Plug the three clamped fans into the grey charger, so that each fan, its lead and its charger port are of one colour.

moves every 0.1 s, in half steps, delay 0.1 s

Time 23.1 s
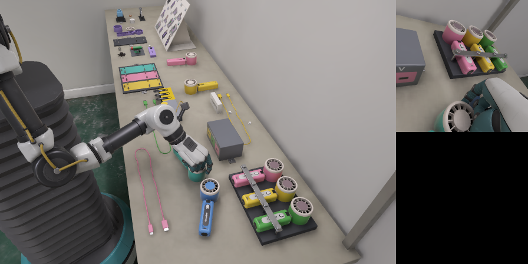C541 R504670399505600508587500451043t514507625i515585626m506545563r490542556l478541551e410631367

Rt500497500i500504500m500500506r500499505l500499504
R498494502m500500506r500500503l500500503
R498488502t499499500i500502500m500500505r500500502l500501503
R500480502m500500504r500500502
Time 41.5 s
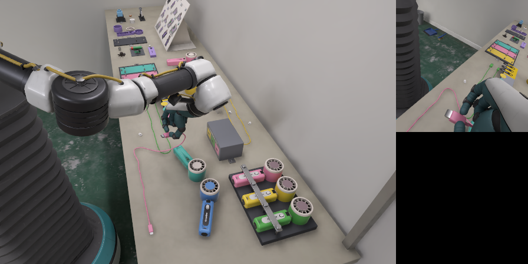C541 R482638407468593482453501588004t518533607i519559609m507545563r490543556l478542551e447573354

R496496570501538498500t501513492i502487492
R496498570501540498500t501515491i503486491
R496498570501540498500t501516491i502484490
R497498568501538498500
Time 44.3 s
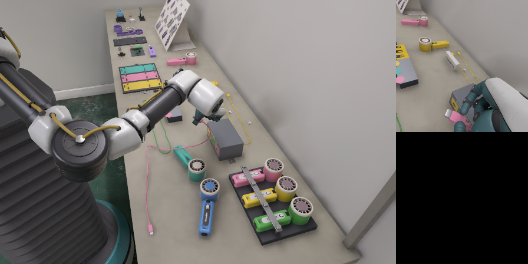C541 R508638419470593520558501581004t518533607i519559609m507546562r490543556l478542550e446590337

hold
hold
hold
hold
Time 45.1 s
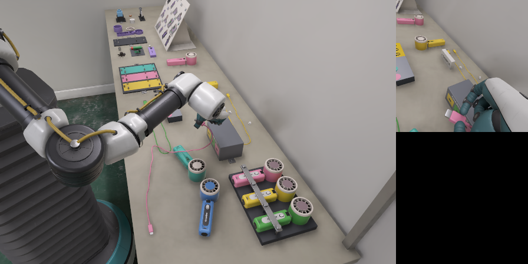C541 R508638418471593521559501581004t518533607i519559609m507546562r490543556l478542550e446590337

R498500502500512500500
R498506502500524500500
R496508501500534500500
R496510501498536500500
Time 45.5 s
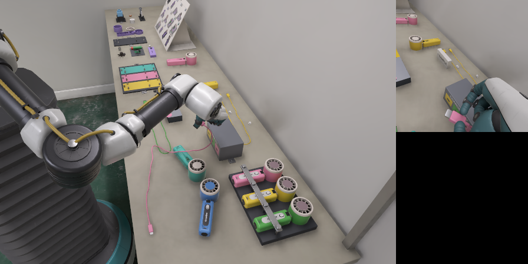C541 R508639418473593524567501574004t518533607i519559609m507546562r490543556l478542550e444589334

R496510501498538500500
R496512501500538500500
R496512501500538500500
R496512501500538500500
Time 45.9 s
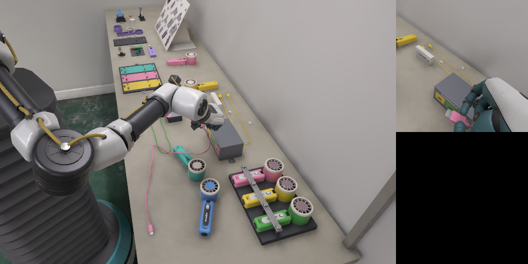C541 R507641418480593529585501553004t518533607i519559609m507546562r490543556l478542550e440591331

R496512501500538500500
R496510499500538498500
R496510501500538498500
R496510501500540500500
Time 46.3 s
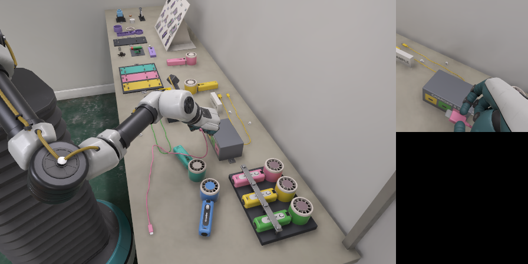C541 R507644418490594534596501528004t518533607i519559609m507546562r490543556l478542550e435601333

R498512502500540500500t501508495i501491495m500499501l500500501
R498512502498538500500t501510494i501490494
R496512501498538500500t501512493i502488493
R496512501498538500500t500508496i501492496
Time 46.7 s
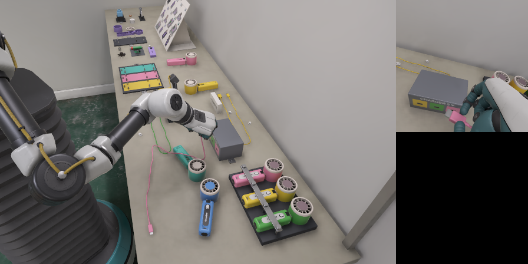C541 R507647418499594535600501500004t519533607i518559609m507545563r490543556l478542551e427615342

R498512502500538500500
R497512504500538500500t500509495i500490494
R497512504498538500500t500508496i501491495l501500500
R495512503498538500500i502491495
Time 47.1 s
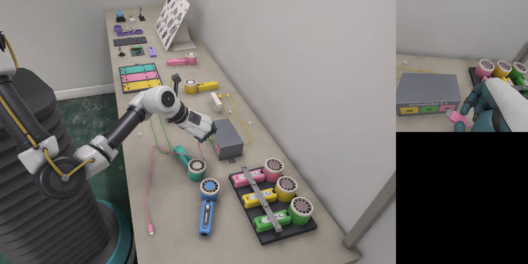C541 R507651418510594534595501470004t519533607i518559609m507545563r490543556l478542551e421625355

R496512501500538500500
R498512502500538500500i501492495
R498512502498538500500i501492495
R497512504498536500500
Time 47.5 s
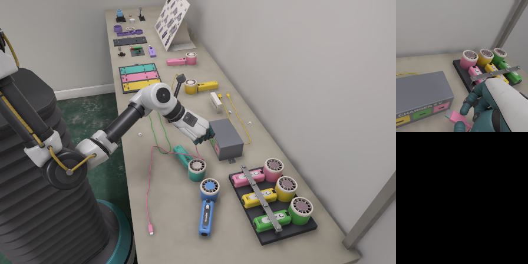C541 R507653418518594531585501448004t518533607i518559609m507545563r490543556l478542551e417631369

R495512503500538500500
R497512504500538500500
R497512504500538500500
R498512502500538502500
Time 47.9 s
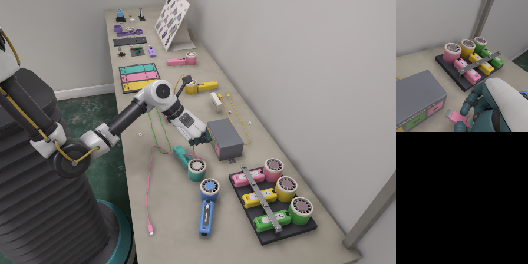C541 R507656418525594524568501427004t518533607i518559609m507545563r490543556l478542551e415633380

R496510501500538502500
R495510503498538500500
R497510504498538500500
R499512504500536500500
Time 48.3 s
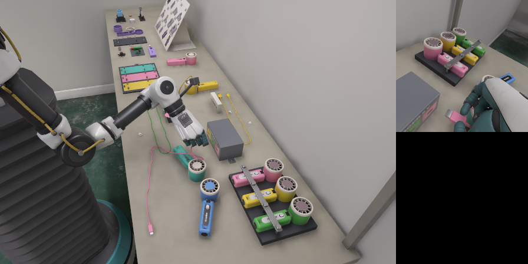C541 R507659418530594516545501411004t518533607i518559609m507545563r490543556l478542551e416632390

R503518505500532500500
R509526505500524500500
R517536507500514500500
R523542507500506500500
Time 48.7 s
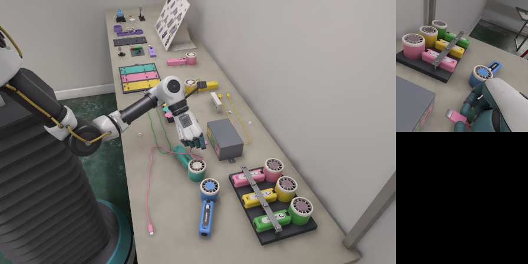C541 R509664419533594510526501403004t518533607i518559609m507545563r490543556l478542551e419630397

R521540507
R517532507t500509495i502490495
R510522503t500508495i502491495
R506510503t500508496i502492496
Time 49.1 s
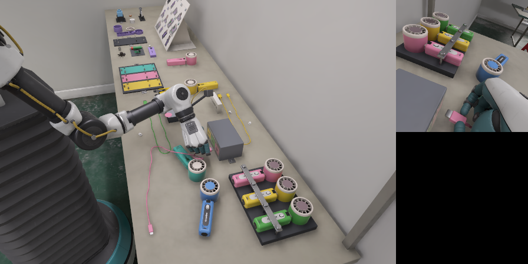C541 R513673420533594509525501403004t518533607i518559609m507545563r490543556l478542551e422628400

R500502500
Ri501492495
hold
R498496500
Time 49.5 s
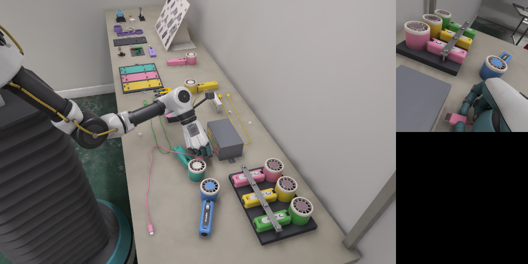C541 R514674421533594509525501403004t518533607i518559609m507545563r490543556l478542551e422628400

hold
R498496500501502496500
R500494498503502490500
R498494498506502487500
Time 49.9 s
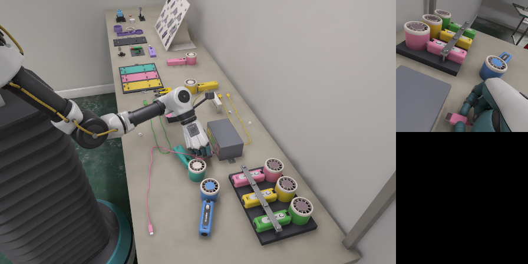C541 R514674420534593510524501403004t518532607i518559609m507545563r490543556l478542551e422629399

R499494496506502485500
R500494498504502486500
R498496500501500492500
hold
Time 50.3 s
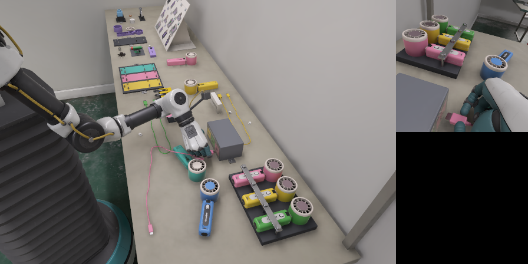C541 R515673420543589512523502403004t518532607i518559609m507545563r490543556l478542551e419630397

hold
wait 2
R498498500
R498498498
R498498498
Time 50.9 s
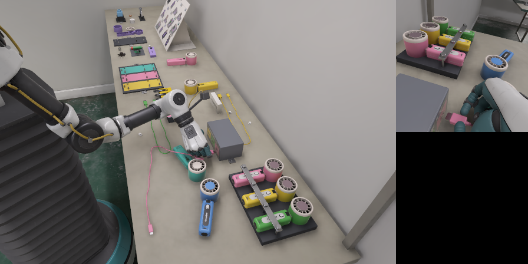C541 R515674420543589512523502403004t518532607i518559609m507545563r490543556l478542551e419630397

hold
hold
R498496502499498496500
R498496502497494492500
R498498502
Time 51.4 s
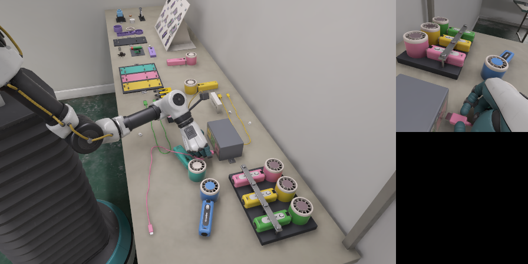C541 R515674420546588512525501403004t518532607i518559609m507545563r490543556l478542551e418631397

R500498500498498498500
hold
R500496502
R500496502
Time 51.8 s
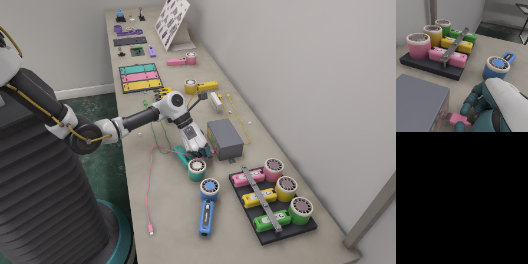C541 R515674420546588512526500403004t518532607i518559609m507545563r490543556l478542551e418631397

R502496502
R502496500
R502496500
R502496502
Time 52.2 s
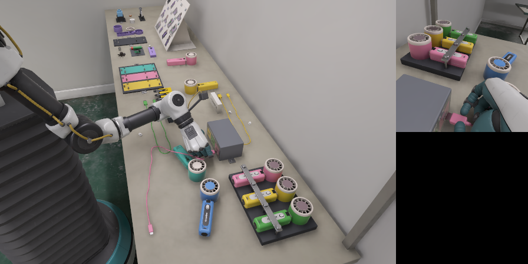C541 R516674420546588512526500403004t518532607i518559609m507545563r490543556l478542551e419631397

R502496502
hold
Rt501510495i502490495
Rt501511494i503488494
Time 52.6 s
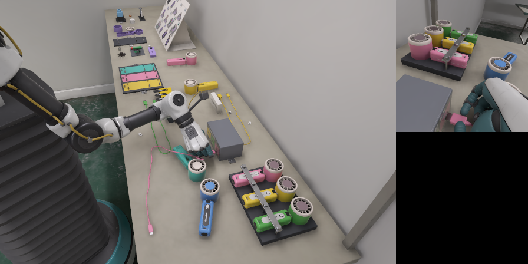C541 R516674420546588512526500403004t518532607i518559609m507545563r490543556l478542551e419630397

Rt501513493i503487493
Rt501515492i502485491
Rt501510494i498490494m500501499
Rt501504498i498497499
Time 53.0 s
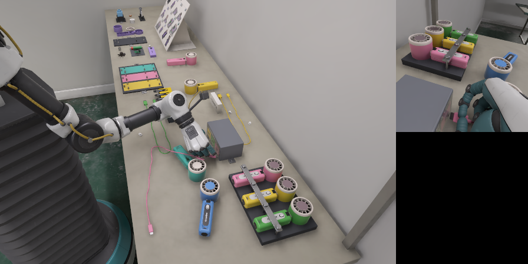C541 R517674421546588512526500403000t517540603i521550604m507545563r490543556l478542551e419630397

Rt501504499i500496499
Rt500500503i500499503m500498512r500497510l501497509
R494496499t500502503i500500503
R492496499t500503502
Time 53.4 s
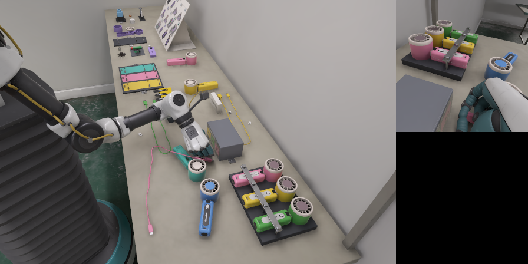C541 R516674420546588512526500403000t517539607i520551608m507543573r490540564l479539559e419630397

Rt500505500i500497499
Rt500506499i500496498
hold
Rt501506499
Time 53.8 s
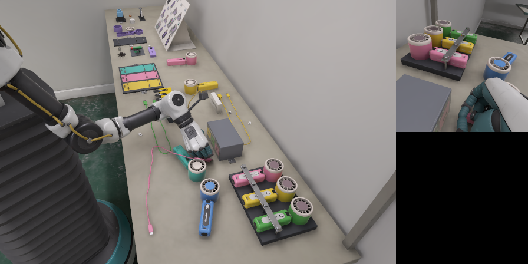C541 R516674420546588512526500403000t516541608i519551609m507543574r490540566l479539560e419631397

Rt502504497
Rt502510493i502491494m500500498r500501498l500500498
Rt503516488i503486489m500500497r500500497l500500497
Rt503517488i503484488m500500497r500500497l501500497
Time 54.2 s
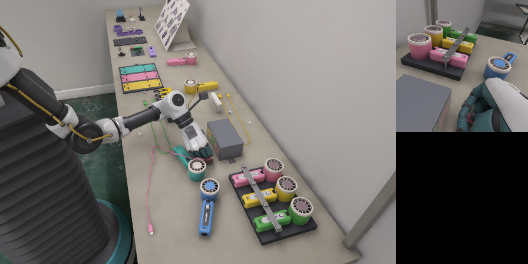C541 R516674420546588512526500403000t517542607i519551608m507544572r490540563l479539558e419631397

Ri503485489m500500498r500500498
R498490500t502512491i502489491
R498484500t501501497i500501497m500500501r500500501l500500501
R490472499499500504500t500488499i498513499m499500503r500500502l500500502
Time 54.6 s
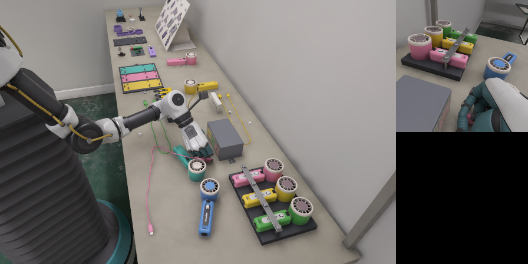C541 R516672420546588512526500403000t517542606i520552607m507543571r490540562l479539557e419631397

R479462495497498510500t500484502i498516501m499500504
R465452491495498518500i498514502m500500502r500500502l500500502
R451450489495498523500t500493501m500500501r500500502
R455456489495496521500t500498499
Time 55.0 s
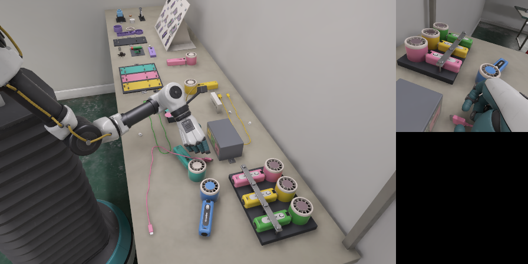C541 R509664419536593510527500404013t517527608i518567608m506543574r490540565l479539559e418631395

R467472493495498518500
R482484495i500499499
R494490499497500504500i500499500
R498496500
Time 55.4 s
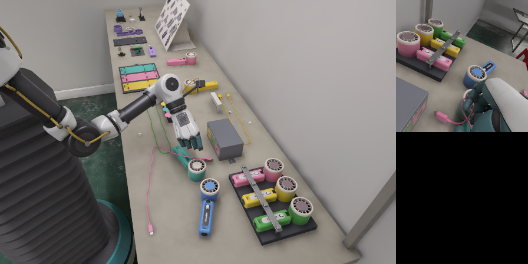C541 R505661417529595509528500404014t517527606i517567608m506543574r490540566l479539559e418631395

hold
hold
R502500500500502502500t500501500
R508502501499506508500
R520508501498512516500
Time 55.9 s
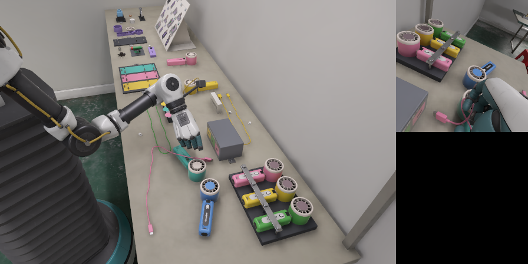C541 R505661417527596508527500404013t517527606i517567608m506543574r490540566l479539559e419630396

R528514500497516522500
R533518499495520523500
R531520496495520521500
R521524497495516518500
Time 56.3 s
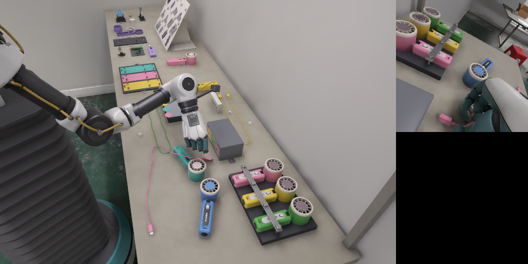C541 R512666417511599502514500401013t517527606i517567608m506543574r490540566l479539559e431622404

R512528498498510512500
R504532499499504506500
R500532500
R496534499500500500500
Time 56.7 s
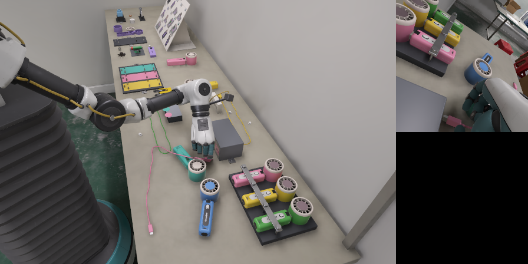C541 R514672416505600500509500400013t517527606i517567608m506543574r490540566l479539559e435618408

R498530500
R498524500
R498518500
R496512497
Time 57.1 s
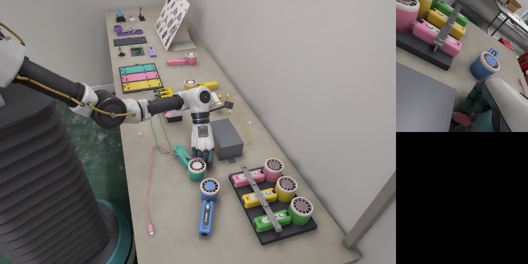C541 R514679416505600500509500400013t517527606i517567608m506543574r490540566l479539559e436617409

R496506497
hold
hold
R498498500
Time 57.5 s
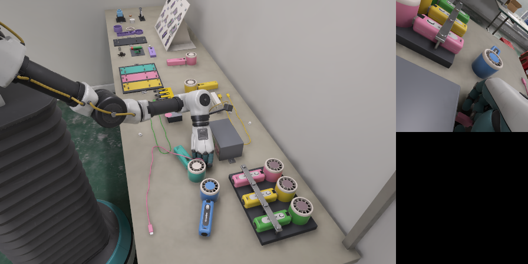C541 R514680416505600500509500400013t517527606i517567608m506543574r490540566l479539559e436616409

hold
hold
Rr499500501
R498498500
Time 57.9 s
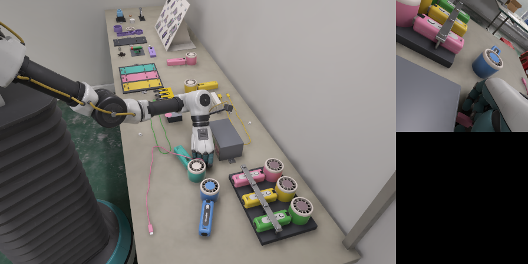C541 R514681416505600500509500400013t517527606i517567608m506543574r490540566l479539559e436616409

R498502500
Rt500504500i500495500
R496500499
Ri501495500r501500500
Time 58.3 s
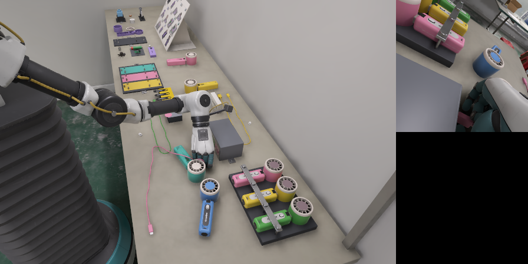C541 R514681416505600500509500400010t517529606i517565608m506543574r490540567l479539560e436616410

Rt501502500i501494500
Ri501494500
Rt500498500i500494500
Rt500496500i501494500
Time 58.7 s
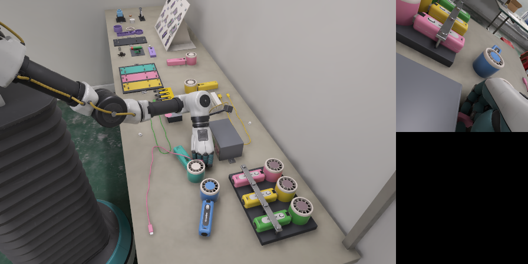C541 R514681416505600500509500400004t518532606i519558608m506543574r490540566l479539559e436616410

Ri501494499
R498496500t500498500i501494499
Ri501495499
Ri500495499
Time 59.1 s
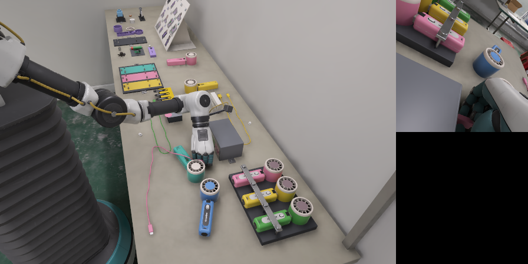C541 R514681416505600500509500400004t518528606i519552608m506543574r491540566l479539559e436616410

Rt500503499i500498499
Rt501508497i501495496m500500498r500500498l500500498
Rt501512495i502491493m500500497r500500497l500500497
Rt501512495i502489493m500500497l501500497
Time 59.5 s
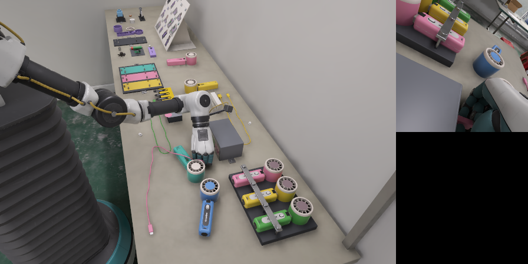C541 R514681416505600500509500400001t518531607i520551608m506543573r491540565l479539559e436616410

Rt501511494i502488492m500500497r500500497l501501497
Ri502487491m500500497r500500497
Rt501511493m500500497l500500498
Rm500500497r499500497l500500498
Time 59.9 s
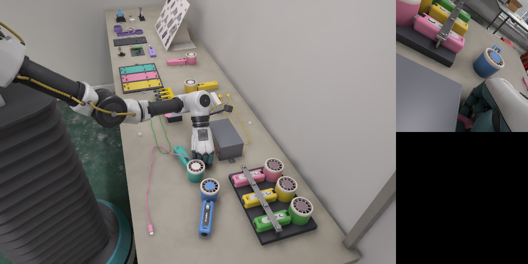C541 R514681416505600500509500400000t518533608i519552609m506543569r491540562l480540555e436616410

Rt501513492i503485489m500500497l500500498
R498494500t501515491i503483488m500500497r500500497l500501498
R498488502t501516490i504483487m500500497r500501497l500501498
R496478501
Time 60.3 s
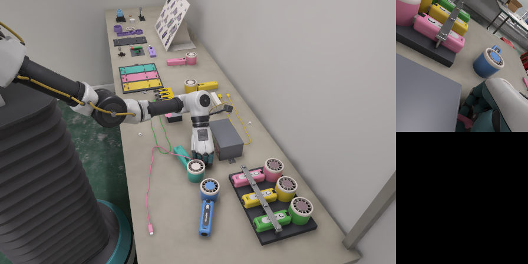C541 R514681416505600500509500400000t518533608i519552609m506544566r490540559l479540553e436616409

R496470501i504482487m500501498l500501499
R496456501
R497444504m500501499r500501499l500501499
R497434506
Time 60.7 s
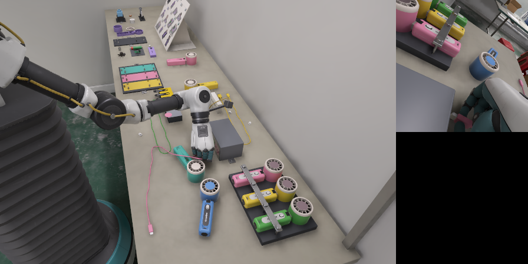C541 R513674417505600500509500400000t518533608i519552609m506544563r490541557l478541551e435618408

R497430508500498500500
R492432515500492498500r499502499
R485438522501486496500
R477442531503478492500
